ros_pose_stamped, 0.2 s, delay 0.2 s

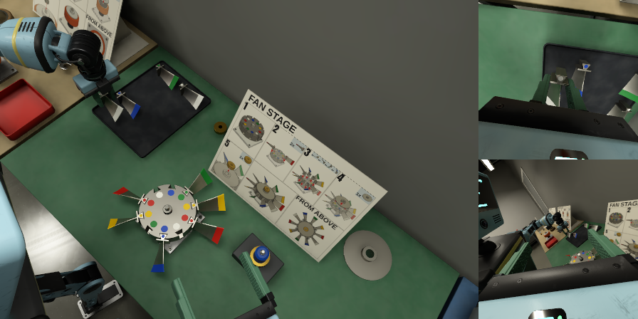R 417 -196 1266, 6 100 -7, 95 -8 -31, 110. L 398 452 936, 0 -1 -100, 98 22 0, 31. Base. Camera 369 -263 1828, 29 35 -89, 86 -50 9
right_pose: {position: {x: 0.4174, y: -0.1964, z: 1.2665}, orientation: {x: -0.606, y: -0.409, z: -0.417, w: 0.540}}
right_gripper: {position: 0.1100}
left_pose: {position: {x: 0.3976, y: 0.4521, z: 0.9363}, orientation: {x: 0.626, y: 0.780, z: -0.002, w: 0.002}}
left_gripper: {position: 0.0314}
base: {forward: 0.0000, left: 0.0000, turn_left: 0.000}

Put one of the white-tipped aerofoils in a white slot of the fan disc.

right_pose: {position: {x: 0.4174, y: -0.1966, z: 1.2661}, orientation: {x: -0.606, y: -0.409, z: -0.417, w: 0.540}}
left_pose: {position: {x: 0.4008, y: 0.3885, z: 0.9802}, orientation: {x: 0.846, y: 0.533, z: -0.001, w: 0.002}}
left_gripper: {position: 0.0004}
base: {forward: -0.0001, left: -0.0001, turn_left: 0.000}
